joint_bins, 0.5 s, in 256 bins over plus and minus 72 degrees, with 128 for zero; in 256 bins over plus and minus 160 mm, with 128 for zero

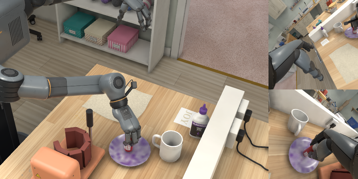R joints 85 34 -92 76 56 -75 102, 717 -73 938, 0 0 -100, 85 -52 0, 22, tips 17 25 123, 25 63 125, 6 65 124, -13 57 121. L joints 38 73 -6 125 70 -97 46, 535 286 1179, 0 0 -100, -100 0 0, 96, tips 17 13 122, 29 -106 123, 6 -107 125, -18 -107 121. Torso joints 654. Camera 1081 -908 1982, -30 69 -66, 90 44 5

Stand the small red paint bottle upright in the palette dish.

127 127 128 127 127 129 128 20 128 127 128 128 129 128 128 128 128 128 128 128 128 128 128 128 128 128 128 255 128 127 128 128 129 128 128 129 128 128 129 128 128
